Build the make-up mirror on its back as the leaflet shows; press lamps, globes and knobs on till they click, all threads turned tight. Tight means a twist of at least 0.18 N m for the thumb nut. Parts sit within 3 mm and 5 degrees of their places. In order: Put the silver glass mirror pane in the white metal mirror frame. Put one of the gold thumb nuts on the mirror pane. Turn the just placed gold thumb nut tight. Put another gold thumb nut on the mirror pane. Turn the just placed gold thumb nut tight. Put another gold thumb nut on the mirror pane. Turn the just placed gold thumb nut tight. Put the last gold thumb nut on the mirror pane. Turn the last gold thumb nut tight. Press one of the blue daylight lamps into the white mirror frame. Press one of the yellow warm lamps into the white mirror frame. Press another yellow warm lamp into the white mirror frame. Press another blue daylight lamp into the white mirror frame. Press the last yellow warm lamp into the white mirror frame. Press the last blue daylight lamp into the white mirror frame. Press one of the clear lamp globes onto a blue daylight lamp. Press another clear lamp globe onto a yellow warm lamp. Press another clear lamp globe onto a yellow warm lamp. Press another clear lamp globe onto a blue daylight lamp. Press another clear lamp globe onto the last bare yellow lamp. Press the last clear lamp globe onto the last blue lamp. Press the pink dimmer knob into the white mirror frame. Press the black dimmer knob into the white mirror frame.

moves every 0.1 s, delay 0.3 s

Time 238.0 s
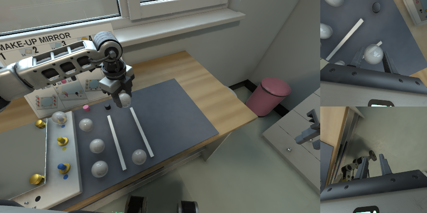C552 R602592288500600500593500463030e631530222 L465604333500600500547500588049e405553294 E505552

B500500501
B500500508
B500500520
B500500535
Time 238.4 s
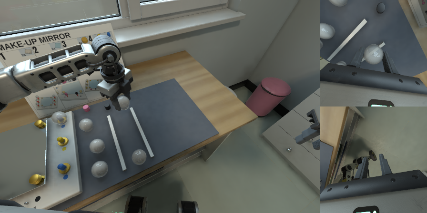C552 R602592288500600500593500463030e631530222 L465604333500600500547500588049e405553294 E505552

R499500501 L499500500 B500500549
B500500559
L499500500 B500500567
B500500571
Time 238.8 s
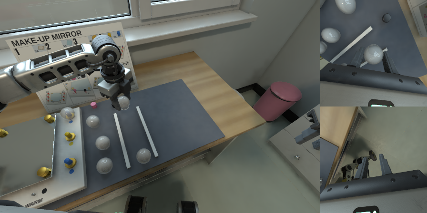C552 R602592288500600500593500463030e631530223 L465604333499600500547500588049e405553294 E505552

B500500573
L500500499 B500500571
B500500566
B500500558
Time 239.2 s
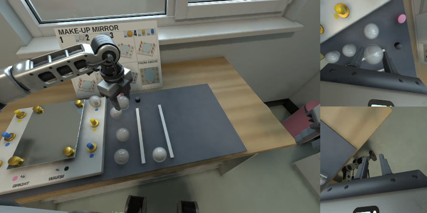C552 R602592288500600500593500463030e631530223 L465604333500600500547500588049e405553294 E505552

B500500547
B500500535
L501500501 B500500520
hold
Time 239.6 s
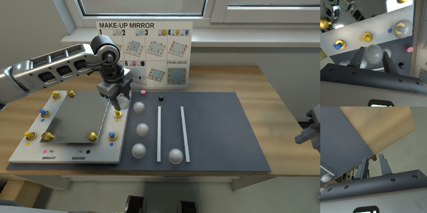C552 R602592288500600500593500463030e631530223 L465604333500600500547500588049e405553294 E505552

R501500499
L501500500
hold
L500500500
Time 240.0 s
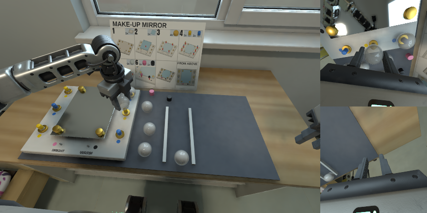C552 R602592288500600500593500463030e631530223 L465604333500600500547500588049e405553294 E505552

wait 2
L498511499
L497522499
L498523499
L499516500
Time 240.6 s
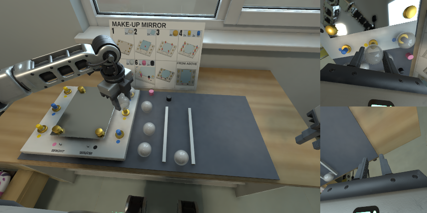C552 R602592288500600500593500463030e631530222 L465604333500600500547500588049e405553294 E505552

L500511500
L501508500
L500505500
hold
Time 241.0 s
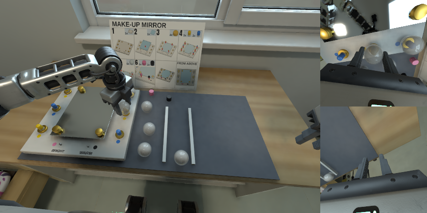C552 R602592288500600500593500463030e631530222 L464613333499600500547501588049e405557293 E505552

hold
hold
L500504500
L500508500
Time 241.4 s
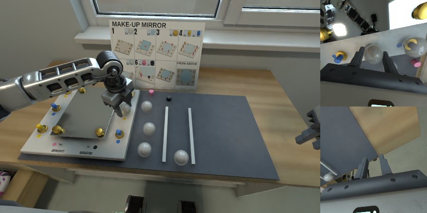C552 R602592288500600500593500463030e631530222 L464615333500600500547500588049e405557292 E505552

L500509500
L500510500
hold
hold
hold
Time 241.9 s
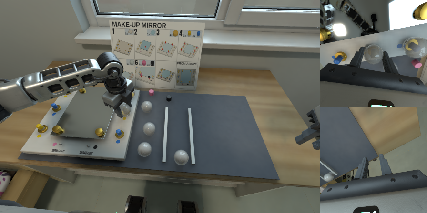C552 R602592288500600500593500463030e631530223 L464616333499600500547500588049e405558293 E505552

L500505500
L500501500
L500498500
L500497500
L500497500
hold
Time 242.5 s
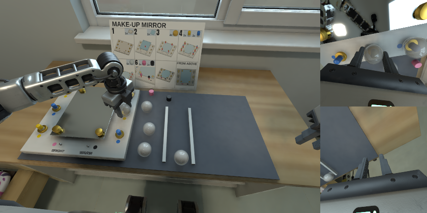C552 R602592288500600500593500463030e631530222 L464616333499600500547500588049e405557292 E505552

hold
hold
L500485500
L500472498
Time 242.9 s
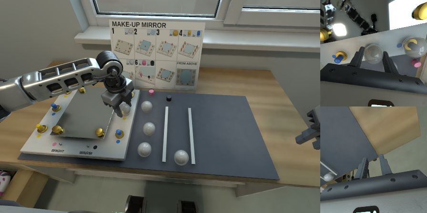C552 R602592288500600500593500463030e631530222 L464615333500600500547500588049e405557292 E505552

L500469488
L499476476
L497486461
L496496452
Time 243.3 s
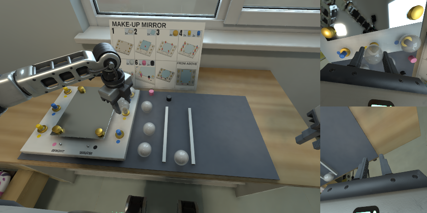C552 R602592288500600500593500463030e631530222 L464606331500600500547500588049e403554293 E505552

L497506455
L498511465
L499509481
hold
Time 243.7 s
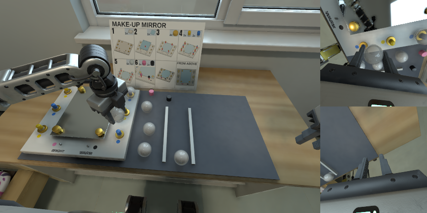C552 R602592288500600500593500463030e631530222 L463602315500600501547500588049e398553288 E505552

hold
L500500500
L500501500
L500510500
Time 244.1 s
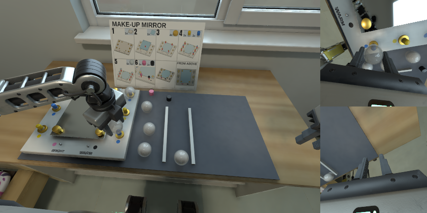C552 R602592288500600500593500463030e631530222 L463605308500600500547500588049e395554285 E505552

L500520500
L500520500
L500514500
L500509500
L500507500
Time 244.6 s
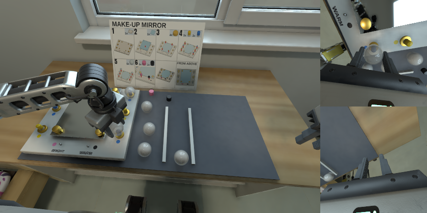C552 R602592288500600500593500463030e631530222 L463611308499600500547501588049e395557284 E505552

L500504500
hold
L500500500
hold
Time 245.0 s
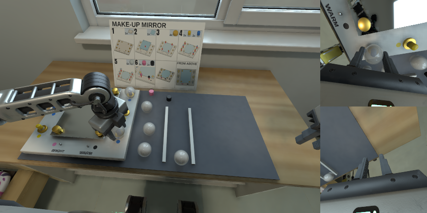C552 R602592288500600500593500463030e631530222 L463615308500600500547500588049e395558283 E505552

L500501500
L500504500
L500507500
L500507500
L500508500
hold
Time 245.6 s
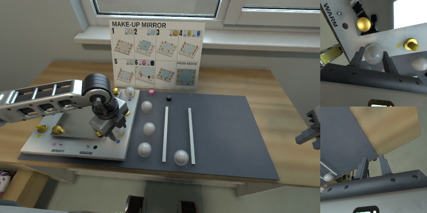C552 R602592288500600500593500463030e631530222 L463615308500600500547500588049e395558283 E505552

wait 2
L500504500
L500501500
L500498500
L500497500
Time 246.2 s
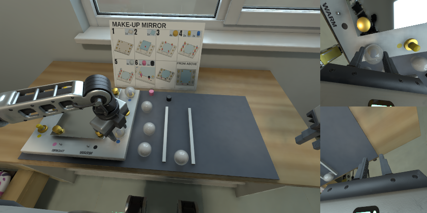C552 R602592288500600500593500463030e631530223 L463616308500600500547500588049e396558283 E505552

L500497500
hold
hold
hold
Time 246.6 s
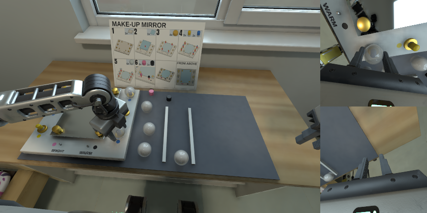C552 R602592288500600500593500463030e631530222 L463615308500600500547500588049e395558283 E505552

L500485500
L498472500
L487471501500498500500
L473478502500497500500
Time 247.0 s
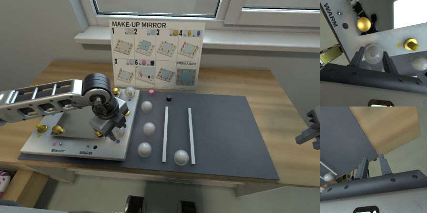C552 R602592288500600500593500463030e631530222 L463614308500600500547501588049e395558283 E505552

L458485503500496500500
L449491504500495500500
L445496503499494500500
L444498504499494500500
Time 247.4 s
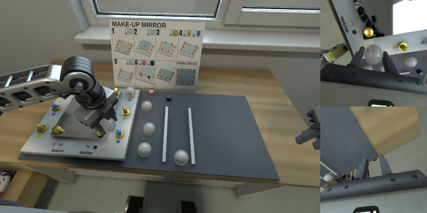C552 R602592288500600500593500463030e631530222 L452602309500600500544500590049e387550278 E505552

L443499504500495501500
L443500504500495501500
L444500504500494500500
L444501505500494500500
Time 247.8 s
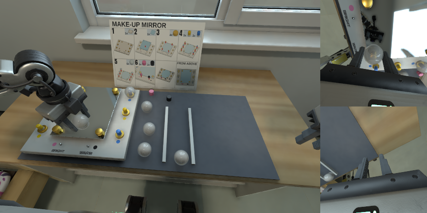C552 R602592288500600500593500463030e631530222 L431601310500600500537500593049e378542265 E505552

L444502505501495501500
L445505504500495501500
L453508503500495500500
L465511502500496500500
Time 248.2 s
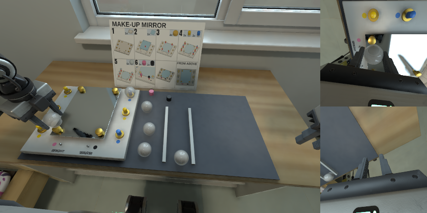C552 R602592288500600500593500463030e631530222 L404601312500600500528500596049e372531249 E505552

L481508501
hold
L499500500
hold
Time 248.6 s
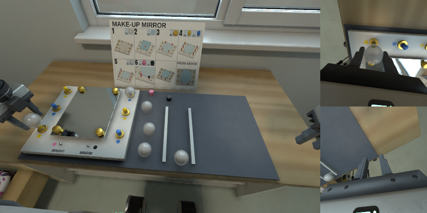C552 R602592288500600500593500463030e631530222 L388605313500600500523500597049e372529246 E505552

L500501500
L500510500
L500519500
L500520500
L500515500
